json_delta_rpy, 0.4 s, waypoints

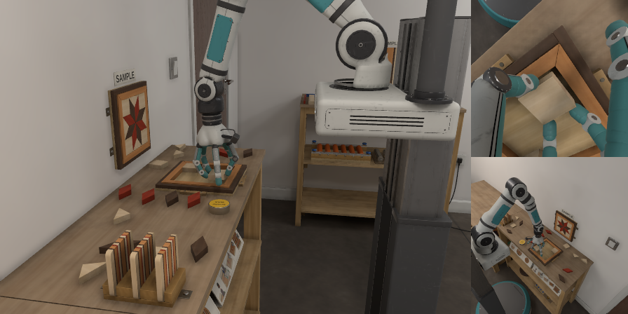R 449 -66 52, -7 0 -100, 100 -2 -7, 52, tips 0 -34 147, 94 -30 143, 20 27 147, -20 28 146, -96 -32 141. Base. Camera 185 1080 465, 17 -94 -30, -98 -18 0

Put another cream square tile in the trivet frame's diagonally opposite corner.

{"arm": {"position": {"x": 3.7, "y": -3.2, "z": -17.0}, "rotation": {"roll": -0.2, "pitch": 7.1, "yaw": 0.0}, "grip": 0.24, "thumb": {"thumb_x": 0.0, "thumb_y": 5.8, "thumb_z": -1.8}, "index": {"index_x": -0.3, "index_y": 0.2, "index_z": 0.2}, "middle": {"middle_x": -2.9, "middle_y": -4.8, "middle_z": -1.3}, "ring": {"ring_x": 1.1, "ring_y": -3.7, "ring_z": -1.3}, "little": {"little_x": 3.3, "little_y": 1.3, "little_z": 1.5}}, "base": {"forward": -0.2, "left": -0.1, "turn_left": 0.0}}
